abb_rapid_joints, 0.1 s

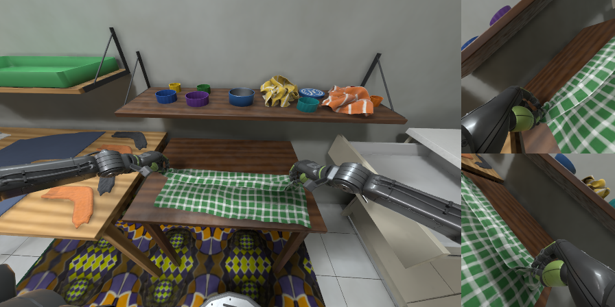R joints 73 55 -85 108 50 -43 39, 539 -166 866, 18 9 -98, 86 46 20, 0, tips 17 43 124, 23 56 125, 6 52 126, -13 49 122, -28 50 109. L joints 122 79 -143 110 50 -25 50, 497 377 865, 21 -4 -98, -97 14 -21, 0, tips 21 -57 119, 20 -71 125, 4 -43 122, -13 -54 121, -28 -56 109. Torso joints 363. Base. Head 10 40. Camera 105 16 1342, 75 13 -64, 17 -98 0
T_ROB_R: MoveAbsJ [73.4,55.2,-84.9,108.3,50.1,-42.6,38.8], vmax, fine, tool0;
T_ROB_R: g_MoveTo 0.0;
T_ROB_R: Set_thumb [16.8,43.3,124.4];
T_ROB_R: Set_index [22.5,56.2,124.8];
T_ROB_R: Set_middle [5.6,52.0,126.3];
T_ROB_R: Set_ring [-13.0,48.7,121.7];
T_ROB_R: Set_little [-27.7,50.4,109.5];
T_ROB_L: MoveAbsJ [122.1,78.7,-143.4,110.3,49.9,-25.0,49.6], vmax, fine, tool0;
T_ROB_L: g_MoveTo 0.0;
T_ROB_L: Set_thumb [21.4,-57.1,119.1];
T_ROB_L: Set_index [20.3,-70.7,125.1];
T_ROB_L: Set_middle [4.0,-43.0,121.8];
T_ROB_L: Set_ring [-12.7,-54.3,121.2];
T_ROB_L: Set_little [-27.5,-56.1,109.2];
Set_torso [363.2];
Set_base [0.0,0.0,0.0];
Set_head [10.1,40.1];

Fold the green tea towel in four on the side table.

T_ROB_R: MoveAbsJ [71.9,56.0,-86.4,110.3,49.5,-44.7,39.8], vmax, fine, tool0;
T_ROB_R: Set_thumb [19.4,75.0,107.2];
T_ROB_R: Set_index [20.1,40.2,117.8];
T_ROB_R: Set_middle [5.2,41.3,120.8];
T_ROB_R: Set_little [-27.6,50.4,109.5];
T_ROB_L: MoveAbsJ [114.3,80.3,-137.0,111.8,51.5,-28.6,46.6], vmax, fine, tool0;
T_ROB_L: Set_thumb [18.8,-73.3,109.0];
T_ROB_L: Set_index [20.2,-53.5,120.6];
T_ROB_L: Set_middle [4.6,-41.3,120.1];
Set_base [0.1,-0.1,0.0];
Set_head [10.2,40.1];
